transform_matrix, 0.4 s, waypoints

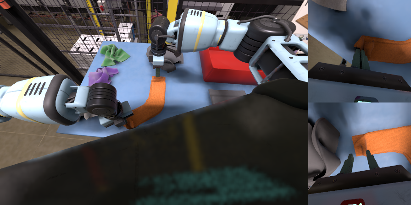R 558 -158 64, 0 1 -100, -95 32 1, 38. L 344 73 35, 0 -1 -100, 17 -99 1, 3. Base. Head -17 63. Camera 174 -19 490, 43 -13 -89, -30 -95 0
right matrix: -0.323 -0.946 -0.003 0.558 -0.946 0.323 0.008 -0.158 -0.007 0.005 -1.000 0.064; gripper: 0.038
left matrix: 0.985 0.171 -0.004 0.344 0.171 -0.985 -0.011 0.073 -0.005 0.010 -1.000 0.035; gripper: 0.003
base: 0.000 0.000 0.000
head: -0.302 1.099

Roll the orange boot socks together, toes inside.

right matrix: -0.322 -0.947 -0.003 0.558 -0.947 0.322 0.008 -0.158 -0.007 0.005 -1.000 0.064
left matrix: 0.985 0.169 -0.033 0.346 0.172 -0.975 0.140 0.060 -0.008 -0.144 -0.990 0.047; gripper: 0.005
